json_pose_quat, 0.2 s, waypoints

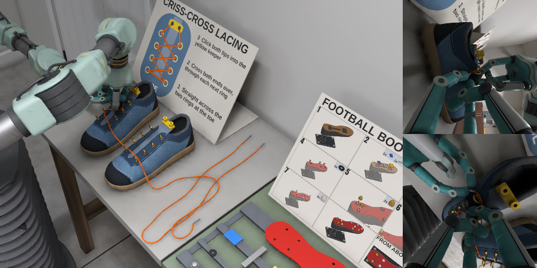R 495 122 105, -13 10 -99, 81 -56 -17, 11, tips 0 24 111, 6 3 145, -9 5 147. L 490 175 89, 70 -71 -10, 32 18 93, 18, tips 0 -28 102, 10 -6 146, -10 -6 147. Base. Camera 461 -954 1000, 18 69 -70, 97 -26 0
{"right": {"position": [0.495, 0.122, 0.105], "rotation": [0.077, -0.884, -0.460, 0.036], "gripper": 0.011, "thumb": [0.000, 0.024, 0.111], "index": [0.006, 0.003, 0.145], "middle": [-0.009, 0.005, 0.147]}, "left": {"position": [0.490, 0.175, 0.089], "rotation": [0.655, 0.624, 0.403, 0.137], "gripper": 0.018, "thumb": [0.000, -0.028, 0.102], "index": [0.010, -0.006, 0.146], "middle": [-0.010, -0.006, 0.147]}, "base": [0.000, 0.000, 0.000]}

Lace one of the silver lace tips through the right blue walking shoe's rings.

{"right": {"position": [0.494, 0.122, 0.103], "rotation": [0.077, -0.883, -0.461, 0.037], "gripper": 0.014, "index": [0.011, 0.007, 0.149], "middle": [-0.008, 0.005, 0.147]}, "left": {"position": [0.487, 0.174, 0.086], "rotation": [0.660, 0.591, 0.442, 0.141], "thumb": [0.000, -0.029, 0.102], "middle": [-0.010, -0.005, 0.147]}}
